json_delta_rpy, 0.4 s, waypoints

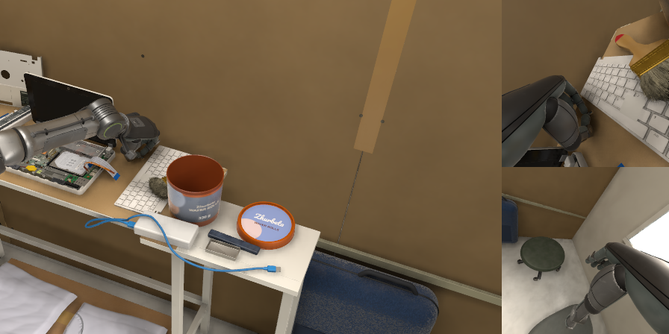R 688 -494 233, 0 0 -100, 100 0 0, 114, tips 18 -13 147, 25 124 148, 5 125 149, -15 125 145, -33 123 122. L 605 795 1, -4 29 -96, -94 -33 -6, 0, tips 21 -44 128, 22 -63 129, 8 -53 77, -11 -49 69, -25 -49 63. Camera 262 -434 1067, 37 66 -65, 90 -42 9

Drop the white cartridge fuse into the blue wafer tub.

{"right": {"position": {"x": 0.0, "y": 0.0, "z": 0.1}, "rotation": {"roll": 0.0, "pitch": -0.1, "yaw": 0.0}}, "left": {"position": {"x": 5.5, "y": -22.3, "z": 63.3}, "rotation": {"roll": -1.9, "pitch": 0.2, "yaw": -4.7}, "thumb": {"thumb_x": 0.1, "thumb_y": -2.9, "thumb_z": -1.9}, "index": {"index_x": 0.5, "index_y": 2.5, "index_z": -1.0}, "middle": {"middle_x": 0.0, "middle_y": 0.0, "middle_z": 2.5}, "ring": {"ring_x": -0.9, "ring_y": -1.3, "ring_z": 1.1}, "little": {"little_x": -0.1, "little_y": -0.2, "little_z": 0.8}}}
